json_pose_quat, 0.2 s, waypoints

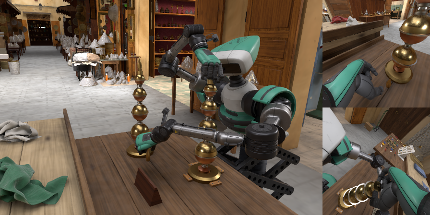R 385 120 402, 0 -1 -100, -11 99 -1, 13, tips 17 27 106, 18 66 107, 7 43 71, -10 40 63, -21 39 57. L 586 -47 89, -29 -49 -82, -86 50 1, 21, tips 15 -21 125, 15 -72 125, 6 -43 74, -10 -40 66, -21 -39 60. Base. Camera 950 876 578, -41 -87 -29, -91 42 2
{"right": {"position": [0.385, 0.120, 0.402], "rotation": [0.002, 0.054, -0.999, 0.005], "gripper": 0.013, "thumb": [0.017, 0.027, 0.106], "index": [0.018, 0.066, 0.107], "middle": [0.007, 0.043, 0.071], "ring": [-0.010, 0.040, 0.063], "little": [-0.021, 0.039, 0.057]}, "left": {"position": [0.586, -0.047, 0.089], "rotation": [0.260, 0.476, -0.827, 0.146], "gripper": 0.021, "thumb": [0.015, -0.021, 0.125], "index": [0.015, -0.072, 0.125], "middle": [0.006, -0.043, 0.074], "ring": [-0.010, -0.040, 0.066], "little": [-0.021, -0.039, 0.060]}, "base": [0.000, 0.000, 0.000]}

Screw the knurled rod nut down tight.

{"right": {"position": [0.385, 0.119, 0.402], "rotation": [0.000, -0.173, -0.985, 0.001], "gripper": 0.000, "thumb": [0.018, 0.033, 0.104], "index": [0.018, 0.059, 0.105], "middle": [0.007, 0.043, 0.068], "ring": [-0.010, 0.040, 0.061], "little": [-0.020, 0.040, 0.054]}, "left": {"position": [0.586, -0.048, 0.090], "index": [0.015, -0.071, 0.125]}}
